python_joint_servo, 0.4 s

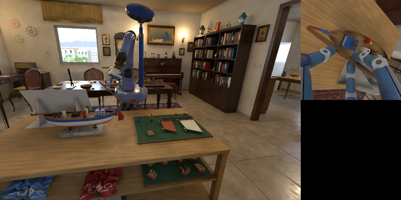R joints -32 13 -44 118 -18 28 96, 522 -137 279, 37 -36 -86, -9 -93 35, 27, tips 0 -41 146, 11 5 147, -9 5 146. Torso joints 577. Base. Camera 1471 -47 507, -93 19 -31, 19 98 2
arm.servo_j([-0.558, 0.226, -0.761, 2.054, -0.319, 0.493, 1.681])
arm.gripper.move(0.027)
arm.move_thumb(0.000, -0.041, 0.146)
arm.move_index(0.011, 0.005, 0.147)
arm.move_middle(-0.009, 0.005, 0.146)
torso.move(0.577)
base.move(0.000, 0.000, 0.000)

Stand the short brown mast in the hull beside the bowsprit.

arm.servo_j([-0.482, 0.352, -0.839, 1.888, -0.473, 0.565, 1.713])
arm.gripper.move(0.012)
arm.move_thumb(0.000, -0.040, 0.146)
arm.move_index(0.002, 0.004, 0.143)
arm.move_middle(-0.001, 0.004, 0.142)
torso.move(0.575)
